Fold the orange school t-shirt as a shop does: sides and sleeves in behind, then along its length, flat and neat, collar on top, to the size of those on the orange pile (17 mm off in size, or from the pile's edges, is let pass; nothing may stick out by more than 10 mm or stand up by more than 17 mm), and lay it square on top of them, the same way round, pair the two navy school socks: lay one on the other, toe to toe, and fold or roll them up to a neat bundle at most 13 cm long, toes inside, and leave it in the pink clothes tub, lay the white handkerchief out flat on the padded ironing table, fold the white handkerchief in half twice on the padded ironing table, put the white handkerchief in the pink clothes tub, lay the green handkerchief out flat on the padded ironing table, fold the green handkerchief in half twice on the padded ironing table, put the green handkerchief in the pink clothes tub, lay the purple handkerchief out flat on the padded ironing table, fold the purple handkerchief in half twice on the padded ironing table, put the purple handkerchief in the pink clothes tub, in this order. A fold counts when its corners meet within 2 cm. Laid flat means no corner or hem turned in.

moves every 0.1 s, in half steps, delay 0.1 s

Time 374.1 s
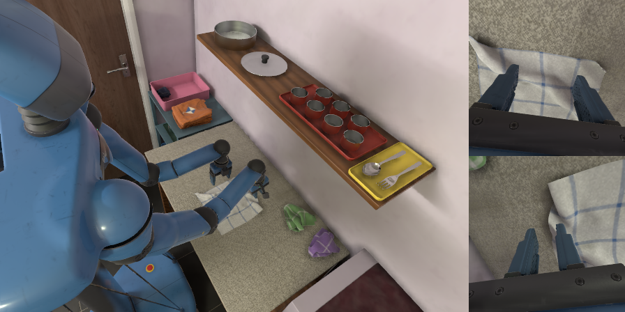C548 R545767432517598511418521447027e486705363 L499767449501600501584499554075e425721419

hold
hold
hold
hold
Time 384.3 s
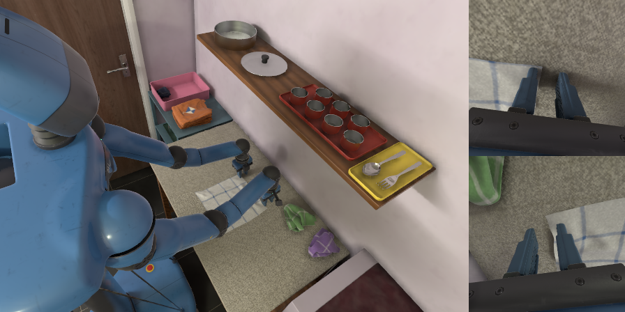C548 R555770422510599507416512446028e494711361 L528782472510599506584488554028e450710434

L500504506
hold
hold
L500504500
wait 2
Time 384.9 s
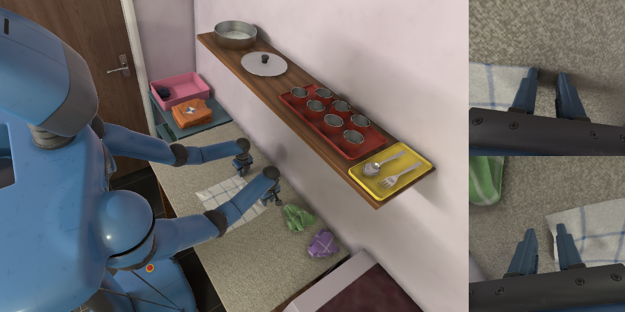C548 R555770422510599507416512446028e494711361 L528782473510599506584488554028e452708435

L500500500
L500490500
L498478500
L493466494
L485458488
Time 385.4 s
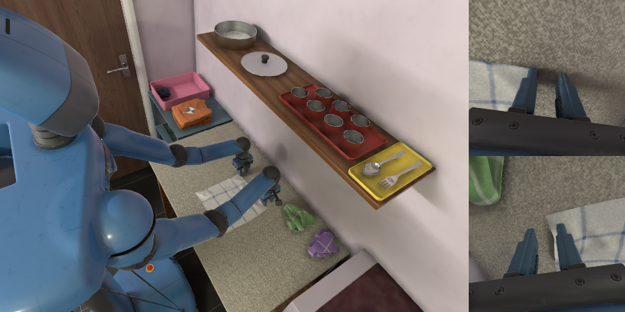C548 R555770422510599506416512446028e494711361 L528780473510599506584488554028e451709435

L482456483
L483460485
L490476491
hold
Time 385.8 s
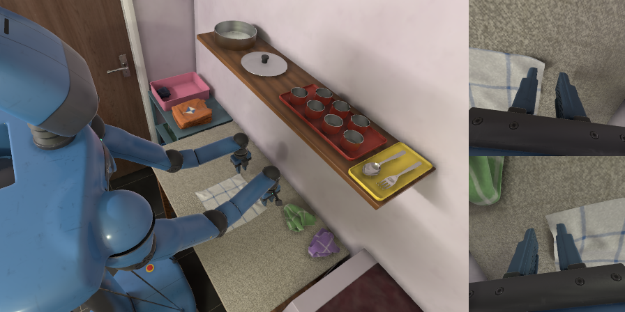C548 R555770422510599507416512446028e494711361 L524770470511599506584488554028e446714432

hold
hold
hold
hold
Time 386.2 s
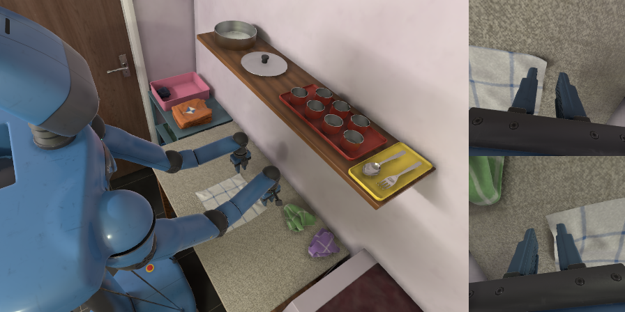C548 R555770422510599507416512446028e494711361 L524770470510599506584488554028e446714431

hold
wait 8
R500518502497500503500 L502518499497500503500
R501538502494500507500 L502538499494500509500
R503544505494500509500 L502544499493500511500
